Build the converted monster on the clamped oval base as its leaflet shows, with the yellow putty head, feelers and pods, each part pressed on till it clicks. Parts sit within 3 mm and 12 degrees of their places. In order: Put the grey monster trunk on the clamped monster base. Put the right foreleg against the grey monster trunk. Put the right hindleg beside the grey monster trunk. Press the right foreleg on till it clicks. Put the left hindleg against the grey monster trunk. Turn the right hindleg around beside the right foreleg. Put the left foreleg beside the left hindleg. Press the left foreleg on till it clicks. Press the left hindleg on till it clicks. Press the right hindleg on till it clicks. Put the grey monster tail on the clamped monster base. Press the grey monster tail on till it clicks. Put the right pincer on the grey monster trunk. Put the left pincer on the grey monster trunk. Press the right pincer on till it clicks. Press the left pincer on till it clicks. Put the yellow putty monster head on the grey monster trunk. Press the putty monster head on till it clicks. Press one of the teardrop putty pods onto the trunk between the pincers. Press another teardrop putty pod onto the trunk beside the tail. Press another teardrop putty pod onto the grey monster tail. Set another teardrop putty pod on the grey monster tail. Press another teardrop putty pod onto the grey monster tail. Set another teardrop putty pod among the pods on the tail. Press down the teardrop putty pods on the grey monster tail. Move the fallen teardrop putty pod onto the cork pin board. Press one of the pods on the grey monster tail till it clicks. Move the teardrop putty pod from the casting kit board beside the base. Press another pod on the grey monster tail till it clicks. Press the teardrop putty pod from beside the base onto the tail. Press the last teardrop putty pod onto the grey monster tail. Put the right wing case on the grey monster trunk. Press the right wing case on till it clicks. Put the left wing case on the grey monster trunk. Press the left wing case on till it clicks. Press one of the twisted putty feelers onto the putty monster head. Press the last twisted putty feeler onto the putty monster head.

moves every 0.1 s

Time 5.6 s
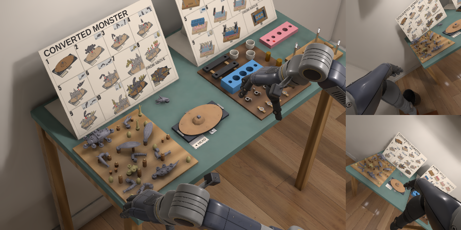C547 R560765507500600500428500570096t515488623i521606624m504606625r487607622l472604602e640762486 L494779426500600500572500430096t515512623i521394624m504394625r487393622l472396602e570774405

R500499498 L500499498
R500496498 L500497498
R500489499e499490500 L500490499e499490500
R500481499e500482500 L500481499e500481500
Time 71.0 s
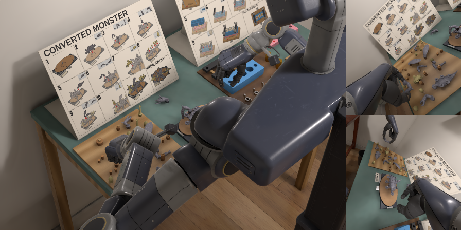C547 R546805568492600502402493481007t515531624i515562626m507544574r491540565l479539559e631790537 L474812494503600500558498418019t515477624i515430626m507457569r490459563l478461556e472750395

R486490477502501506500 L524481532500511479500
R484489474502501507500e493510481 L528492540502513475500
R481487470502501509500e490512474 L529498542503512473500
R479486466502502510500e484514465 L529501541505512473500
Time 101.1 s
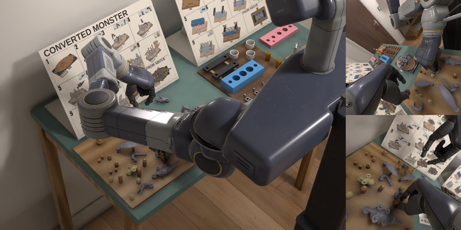C547 R499832521500600500449500586000t515535626i516555626m506544570r490540562l478539557e582792534 L480806547500600500402500479009t515470624i515437625m506456573r490460565l479461559e462738472

Lt500501500i500499500m500500501r500500501l500500501
Lt500498500i500502500m500500499r500499499l500500499
Lm500500498r500499498l501500498
Li500502500m500500497
Lt500501500i500498500m500500502r500500502l500500502
Lm500500502r500500502l500500502
Lt499501501
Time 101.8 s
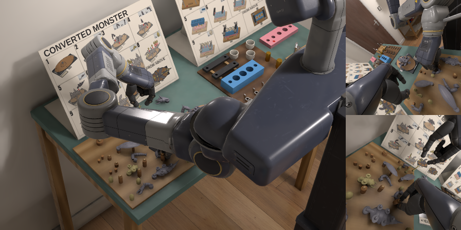C547 R499832521500600500449500586000t515535626i516555626m506544570r490540562l478539557e582792534 L480806547500600500402500479009t515470624i516437625m506456574r490459566l479461559e462738472

Lm500500501r500500501
hold
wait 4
R501498500
R501495500
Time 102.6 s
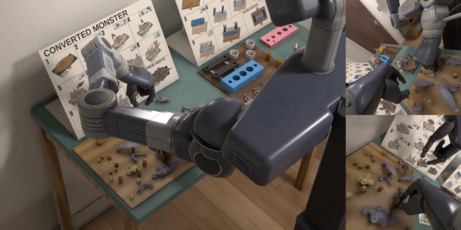C547 R499831521500600500449500586000t515537625i516555626m506544570r490540562l478539557e582792534 L480806547500600500402500479008t515470625i516437625m506457574r490460566l479461559e462738472

R501491500
R501486500
R501477499
R501469500499499500500 L501499499500499500500
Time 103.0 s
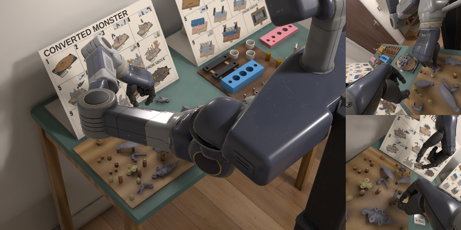C547 R499823521500600500449500586000t514537625i516555626m506544570r490540562l478539557e581791534 L480806547500600500402500479008t515470625i516437625m506457574r490460566l479461559e462738472

R501467506494496503500e501496510 L501498498
R502471513488493506500 L502498498501498499500
R503483519482490510500 L503498498502498499500
R503495522478488513500 L503498497502497499500
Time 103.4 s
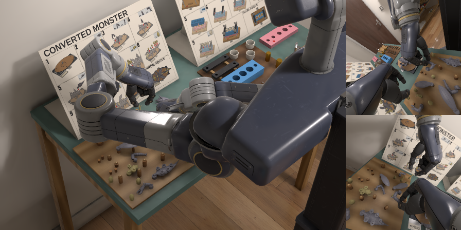C547 R499814526491597478438511578000t514537625i516555626m506544570r490540562l478539556e587792537 L481805546501600501403501476008t515470625i516437625m506457574r490460566l479461559e461738469

R502500524477487515500 L503497496501497499500
R502501524477488517500 L502496496502496499500
R502502523478489518500 L502495495503494498500
R501502523479489518500 L502495492504492497500e492499479
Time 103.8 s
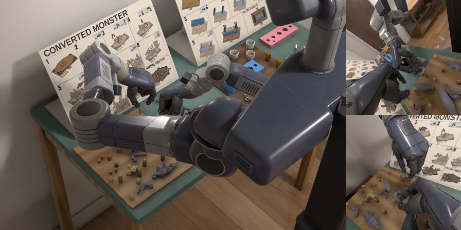C547 R499814534477582448423518562000t514537625i516555626m506544570r490540562l478539557e603797531 L481804545503600504405504470008t515470625i516437625m506457574r490460566l479461559e459739464

R501502521482491517500 L503494490505491496500e492502475
R501501517485493516500 L504492490505490496500e493504472
R501503511488495512500 L505491488506487495500e494507467
R501505507492498507500 L505490486507485493500e495508461
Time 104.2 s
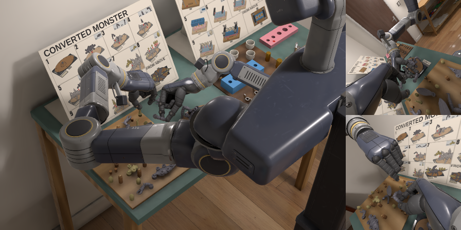C547 R498814541467560427413512549000t514537625i516555626m506544570r490540562l478539557e606797530 L483800541508599514413514453008t515470625i516437625m506457574r490460566l479461559e456740451

R501503503497499504500 L505489485508484492500
L506489484507484491500
R501499499500500500500 L507489484507483490500
L507491484507483489500
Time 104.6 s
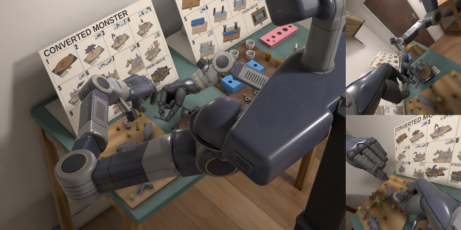C547 R498815542466558426413511548000t514537625i516555626m506544570r490540562l478539557e606797530 L486795535516594529430532436008t515470625i516437625m506457574r490460566l479461559e456745432

L508496487506484489500e510517464
L509502491505486490500e511517473
L509512499504491493500e510520488
L508521506502496497500
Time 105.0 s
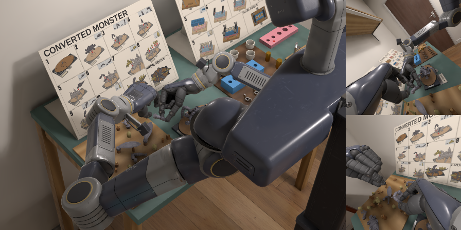C547 R498815542466558426413511548000t514537625i516555626m506544570r490540562l478539557e606797530 L489797532522590538446544428008t515470625i516437625m506457574r490460566l479461559e461753420

L507521508500498499500
L505514506
L503506503
L502501500
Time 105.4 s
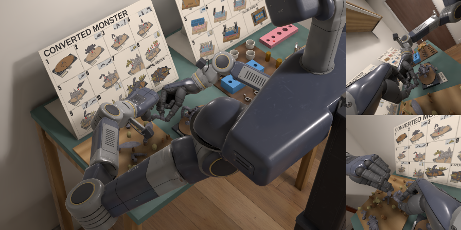C547 R498815542467558426413511548000t514537625i516555626m506544570r490540562l478539557e606797530 L491804535522590538448544427008t515470625i516437625m506457574r490460566l479461559e462757422

hold
hold
R501500500 L500504502499501497500
Rt502505498i500496499l501501499 L501509505497502495500
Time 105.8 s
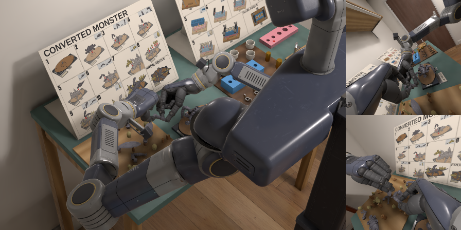C547 R498815542467558426413511548000t514537625i516555626m506544570r490540562l478539557e606797530 L491804535524589538448545427008t515470625i516437625m506457574r490460566l479461559e462758423

L503512506497501496500
L504512505499500498500
L503510503500500499500e502505507
L503507502
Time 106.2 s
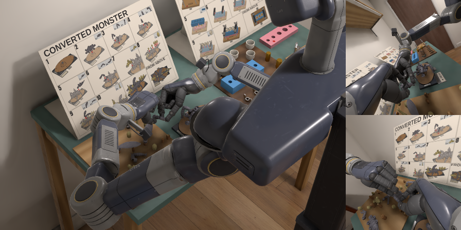C547 R498815542467558426413511548000t515537625i516556626m506544570r490541562l479540556e606797530 L492810538529589535450545426008t515470625i516437625m506457574r490460566l479461559e463762426

L502503501
hold
hold
Lt500494499i500503500
Li500504500
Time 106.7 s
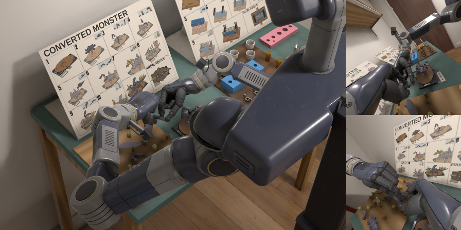C547 R498815542467558426413511548000t515537625i516556626m506544570r490541562l479540556e606797530 L492810538529589535450545426007t515469625i516437625m506457574r490460566l479461559e464762427

Lt500494500
Lt500496500i500504500
Lt500502500
Lt501497499i501504499m500500499r500500499
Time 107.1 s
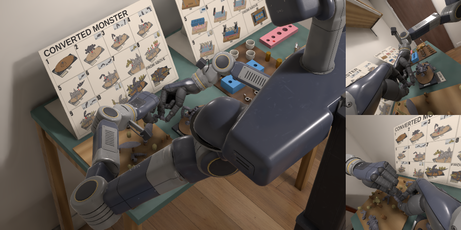C547 R498815542467558426413511548000t515537625i516555626m506544570r490541562l479540556e606797530 L492810538528589535450545426002t514465625i516441626m506457574r490460566l479461559e464762427

Lt501492497i501507497m500500497r500500497l500500498
Lt501488496i501507497l501500497
Li501508497m500500497r500500497
Lt501490497m500500497r500500497l501499497
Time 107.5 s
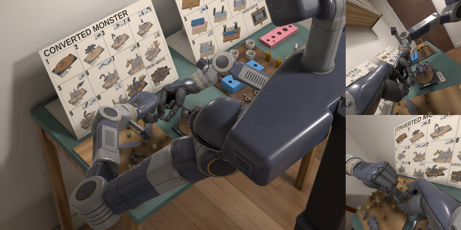C547 R498815542467558426413511548000t515537625i516555626m506544570r490541562l479540556e606797530 L492810538528589535450545426000t515463624i516442625m506456571r490460563l479461557e464762427

Rt500504499i501495498 Lm500500497
Lm500500497r500500497l500500498
Lm500500497r500500497l500500498
hold
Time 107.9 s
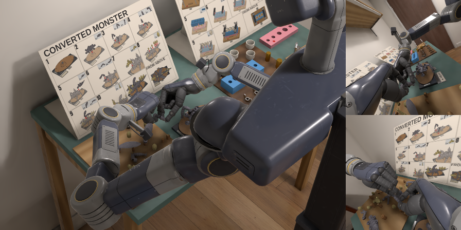C547 R498815542467558426413511548000t515537625i516555626m506544570r490541562l479540556e606797530 L492810538529589535450545426000t515463624i516442625m507456568r491460560l479460554e464762427

Lm500500497r500499497l500499498
Rt500504499i500497499
Rt500501500i500499500 Lm500500497r499499498
Rt500499500i500501500 Lm500499498r499499499l500499499
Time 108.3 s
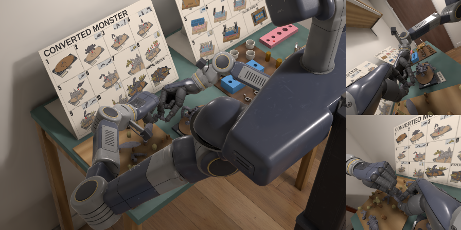C547 R498815542467558426413511548000t515537625i516556626m506544570r490541562l479540556e606797530 L492810538528589535450545426000t515463624i516442625m507456564r490459557l479459552e464762427

Rt500498500i500502500
Rt500496500i500503500
Rt500495500i499504500 Lm500500499r500499499
Ri499505500m500500502r500500502l500500502
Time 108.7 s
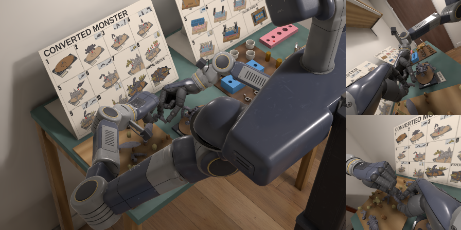C547 R498815542467558426413511548004t515532625i516559626m506544570r490541562l479540556e606797530 L492810538528589535450545426000t514463624i516442625m507455563r490458556l478458551e464762427

hold
Rm500500502
Rt500500499m500500502r500500502l500500502
hold
Rt500501500m500500502r500500502
R501499500l500499501
R502497502
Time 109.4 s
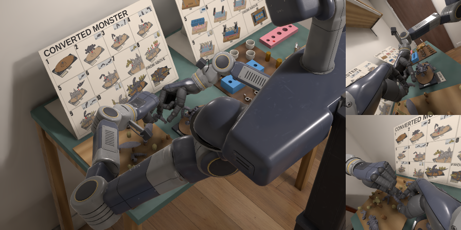C547 R498815542467558426413511548006t515531625i515562626m506544574r490540566l479540559e606797530 L492810538528589535450545426000t514463624i516442625m507455563r490457556l478458551e464762427

R504495505
R507490511
R510486517
R515485520503498501500
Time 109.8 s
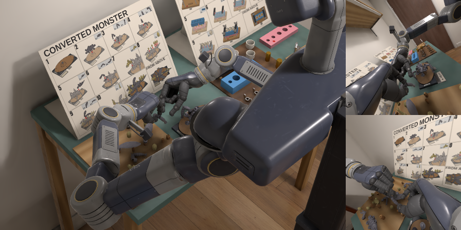C547 R501811547466558426413511548006t515532625i515562626m506544574r490540566l479539560e606797532 L492810538528589535450545426000t514463624i516442625m507455563r490457556l478458551e464762427

R521487522508496501500 Lt503491498r500499500
R530491521516493502500e510498506
R535495518521490502500
R524498510515492501500 Le506510500
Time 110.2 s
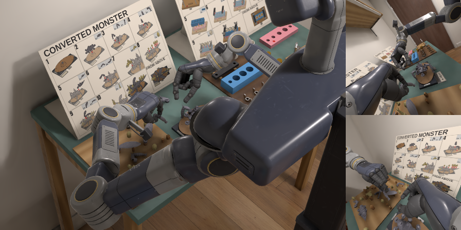C547 R513808556471572437409499541006t515532625i515562626m506544574r490540566l479539560e610796534 L492810538529589535450545426000t515463624i516442625m507455563r490457556l478458551e464762427

R509500503 Le514522499
Le519528500
Le520527501
Le521526503
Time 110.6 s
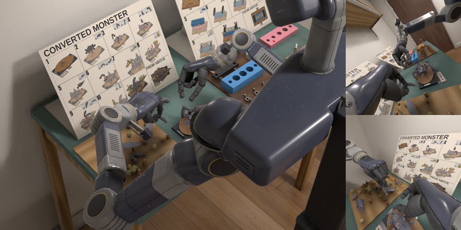C547 R515808557473575440407497538006t515532625i515562626m506544574r490540566l479539560e611796534 L492810538529589535450545426000t515463624i516442625m507455563r490457556l478458551e471772426

Le523526505
R501499499 Le524525508
Le524523510
L501499500e524520511
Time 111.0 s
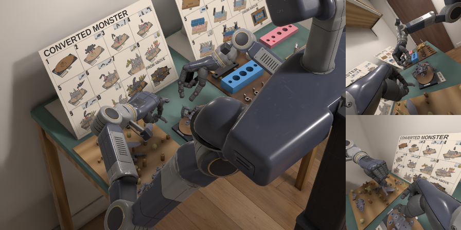C547 R515808557473575439407497538006t515532625i515562626m506544574r490540566l479539560e611796534 L492810538529589535450545426000t515463624i516442625m507455563r490457556l478458551e482783429

R505500501503499500500 L501497500e522517512
R521499509513493501500 L504490500499500501500e513510510
R538498516522486501500 L509484502497499501500
R545498519526483499500 L523486507494497503500
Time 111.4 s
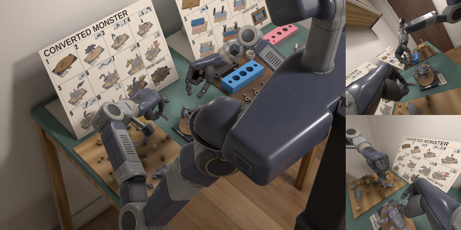C547 R523808562478585451404490527006t515532625i515562626m506544574r490540566l479539560e613796533 L494807538528590534450543425000t515463624i516442625m507455563r490457556l478458551e487788432

R545500520526482497500 L538491513490495506500
R545500520525481496500 L551495517486492508500
R543500519523481494500 L558498520485490509500
R536500516520483494500 L561499521485490510500
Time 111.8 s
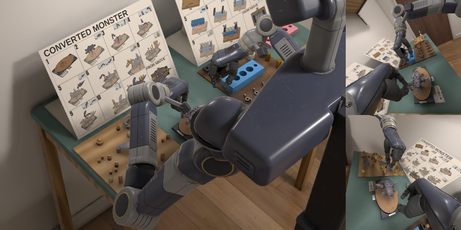C547 R543808572492598482400491496006t515532625i515562626m506544574r490540566l479539560e618795534 L513805545515597517455522414000t515463624i516442625m507455563r490457556l478458551e483785442

R529500512516486494500e512495507 L559501520486490510500
R521500508511490495500 L549511516488491509500
R514500505506494497500 L536521512492493506500
L519527505496496503500
